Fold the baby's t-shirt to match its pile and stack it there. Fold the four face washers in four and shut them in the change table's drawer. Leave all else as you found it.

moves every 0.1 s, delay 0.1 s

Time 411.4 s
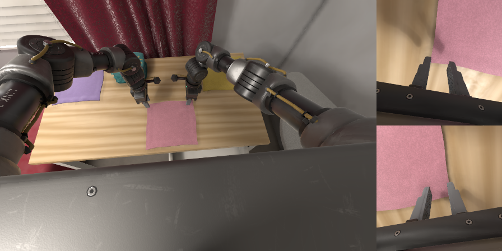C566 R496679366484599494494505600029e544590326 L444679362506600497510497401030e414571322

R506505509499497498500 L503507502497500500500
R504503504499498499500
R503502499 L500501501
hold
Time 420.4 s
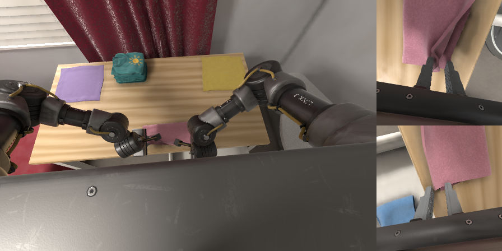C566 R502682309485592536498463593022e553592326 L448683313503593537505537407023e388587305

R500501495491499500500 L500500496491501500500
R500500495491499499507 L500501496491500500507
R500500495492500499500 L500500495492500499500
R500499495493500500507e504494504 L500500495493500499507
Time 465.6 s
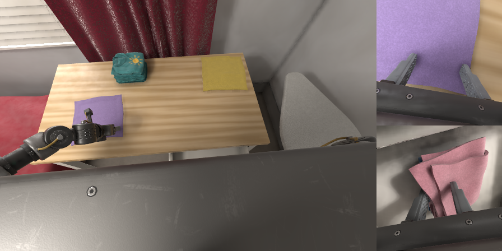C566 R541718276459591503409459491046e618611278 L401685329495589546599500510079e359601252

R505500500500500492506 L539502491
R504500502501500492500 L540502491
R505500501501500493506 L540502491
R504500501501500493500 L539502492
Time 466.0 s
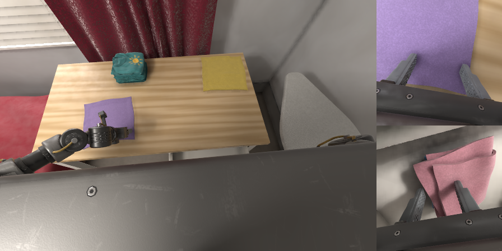C566 R543718276469595504405469491059e616612280 L417685326495589545600500509079e365607253

R504500500500500494500 L539502493500501500500
R502500501500500496500 L539502494e520514508
R501499501 L539502495e521514510
R500494500501500499500 L541502496e524515512
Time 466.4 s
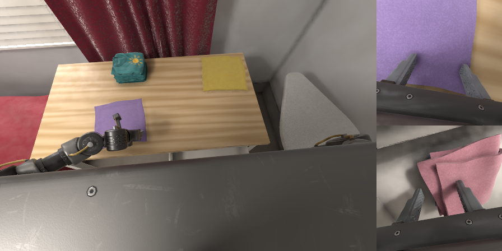C566 R545718276475597505403476491059e615612281 L432685323496589546600500509079e373613255

R500489500501500499504 L543502496e526515512
R499486499501500499500 L544502496e528513514
R499485500502500499506 L544501496e528512516
R499485500502501498500 L544502497e529511518
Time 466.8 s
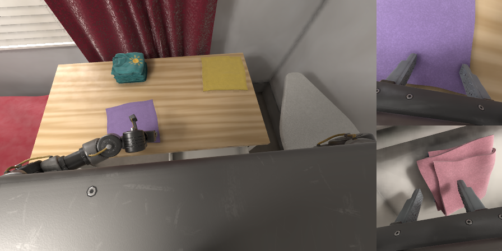C566 R544714276477597506403477490065e616611281 L448685322496589546600500509079e383619260

R498485500502501498500 L544502497e530510518
R497485500502501499500 L542502498e531508517
R496484501503500500500 L541502498e531507515
R496484501504500500500 L538502498e530506514
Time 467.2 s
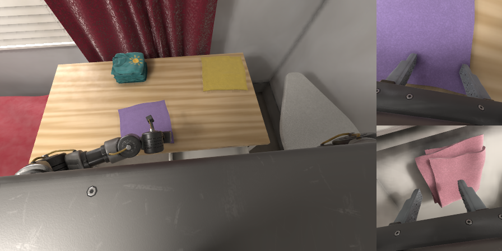C566 R544707276479597509403480491065e618610281 L465685322496589546600500509079e395623268

R495484501504501499503 L536502498e529506512
R494485500504501499500 L532501498e526505510
R492484501504501500500 L528502498499501500500e524504508
R491484501504501500500 L525502499e521502506
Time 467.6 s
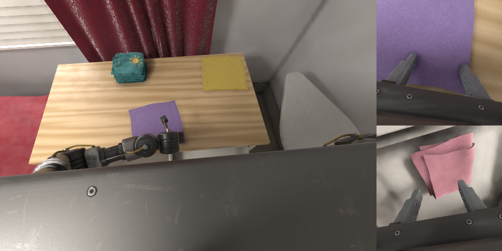C566 R541701276480597515402481490065e619609280 L478685321496589546600500509079e406625273

R490483502503501500504 L522501499e519502505
R488484502503500499500 L520502499e517502504
R488484503504500499500 L518502499
R487483502504501500500 L516502499
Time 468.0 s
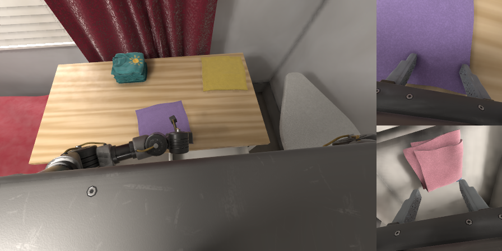C566 R537694277480596520402482490069e618610280 L487685321496589545600500508079e414626275

R488484502504501500500 L513502500
R492490502 L509501500
hold
L500502500
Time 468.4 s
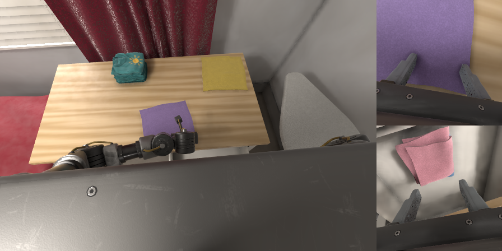C566 R533689277481595524402483490069e615613280 L491685321496589545600500508079e419626276

R500500501
hold
R500500500 L499502500500502500500
L499502501500504500500
L499502502500506500500
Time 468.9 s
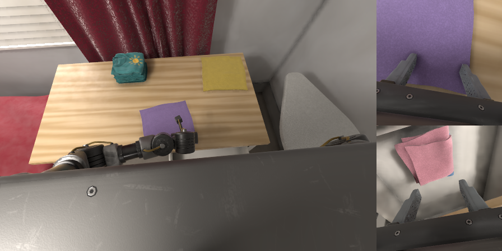C566 R533689277481595524402483490069e615613280 L491685321497589545600500507079e419626276

L498502503500507500500
L498502504500508500500
L497502504500508500500
L497502504500508500500
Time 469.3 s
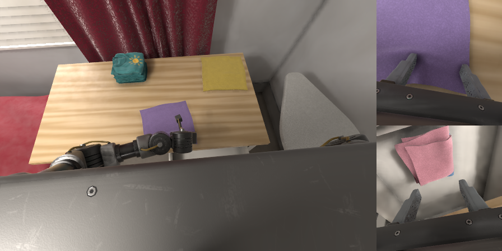C566 R533689277481595524402483490069e615613280 L491685322501589546600500498079e417625277

L497502503500507500500
L497502503500505500500
hold
hold
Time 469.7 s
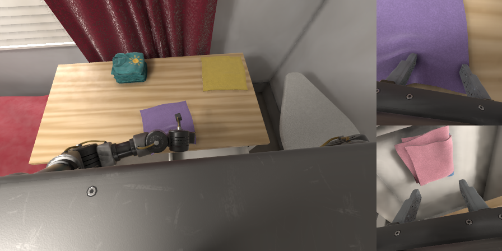C566 R533689277481595524402483490069e615613280 L491685323505589546599500489079e415625277

hold
L499502499499497500500
L499502497499493500500
L499502495500490500500
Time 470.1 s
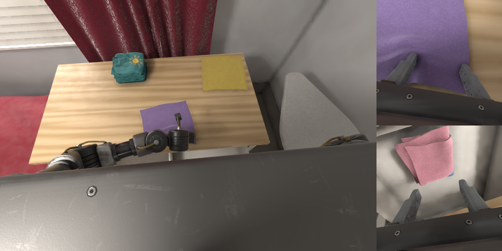C566 R533689277481595524402483490069e615613280 L491685323504589545600500491079e415625276

L499502493500488500500
L499502493500487500500
L500502492500487500500
L500502493500488500500
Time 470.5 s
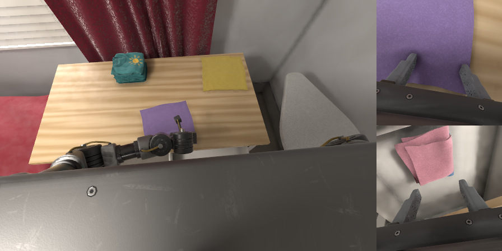C566 R533689277481595524402483490069e615613280 L491685321497589546600500507079e418626276

L499500494499490500500
L499494496499494500500
L498487498
L494481501
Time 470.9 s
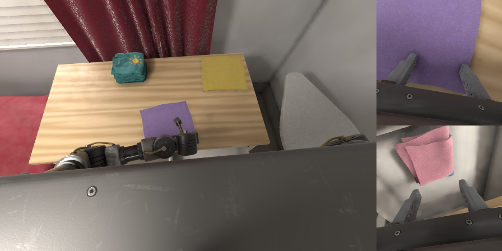C566 R533689277481595524402482490069e615613280 L491683319492589545598500518079e420626276

L490481503
L492488503
hold
hold
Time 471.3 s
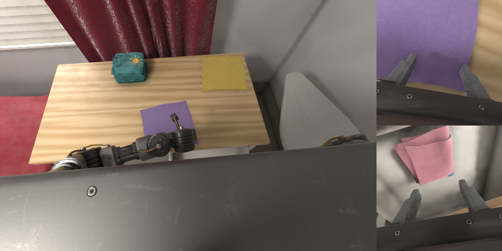C566 R533689277481595524402483490069e615613280 L488677320492589544598500518079e418627274

hold
R499490501500506502497 L492496504499506500497
R499480502501512504500e493507499 L483493508497512501493
R499475504501516505500e488514492 L477492511496515501500
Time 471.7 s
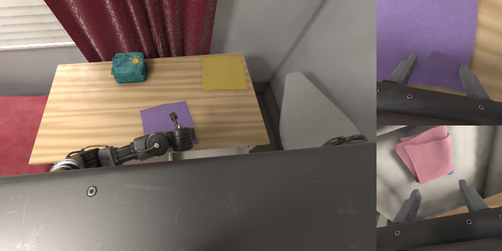C566 R533686277480595525402481495067e614613279 L486676321494590544599500513072e416627273

R501478508501516505496e485520477 L476493510497515501495
R502481509501516505500e487523459 L478493511497515500500
R504484510501517505500e489523442 L479493512497515501496
R505488511501517505500e491518439 L480494511497515501500
